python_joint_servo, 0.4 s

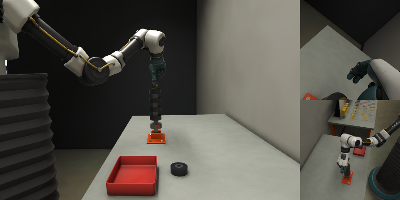R joints 42 10 83 32 -94 -31, 602 -236 286, 0 0 -100, 79 61 0, 69, tips 15 4 124, 23 88 125, 6 89 125, -10 40 66, -22 39 59. Torso joints 462. Base. Camera -146 -886 344, 73 67 -14, 67 -74 -3
arm.servo_j([0.727, 0.178, 1.457, 0.552, -1.645, -0.541])
arm.gripper.move(0.069)
arm.move_thumb(0.015, 0.004, 0.124)
arm.move_index(0.023, 0.088, 0.125)
arm.move_middle(0.006, 0.089, 0.125)
arm.move_ring(-0.010, 0.040, 0.066)
arm.move_little(-0.022, 0.039, 0.059)
torso.move(0.462)
base.move(0.000, 0.000, 0.000)

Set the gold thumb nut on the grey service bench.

arm.servo_j([0.694, 0.229, 1.510, 0.631, -1.678, -0.565])
arm.gripper.move(0.034)
arm.move_thumb(0.015, 0.022, 0.124)
arm.move_index(0.023, 0.068, 0.125)
arm.move_middle(0.006, 0.069, 0.125)
arm.move_little(-0.021, 0.039, 0.059)
